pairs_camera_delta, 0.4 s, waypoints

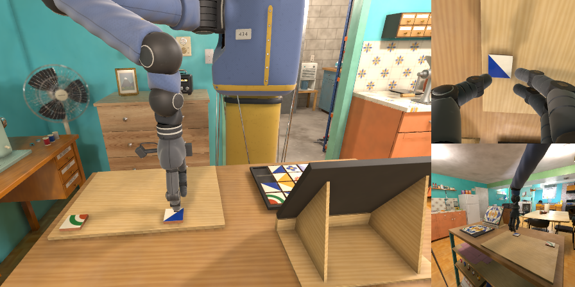R -104 144 623, 3 92 38, -8 -38 92, 38, tips 0 -31 176, 15 29 178, -15 29 178. Camera 1296, -2 -92 -39

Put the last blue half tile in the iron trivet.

position x=-12 y=+9 z=-2 rotation rx=-0.3 ry=-0.1 rz=+0.2 grip=+1 thumb thumb_x=+0 thumb_y=+0 thumb_z=+0 index index_x=+0 index_y=-1 index_z=+0 middle middle_x=+0 middle_y=+0 middle_z=+0
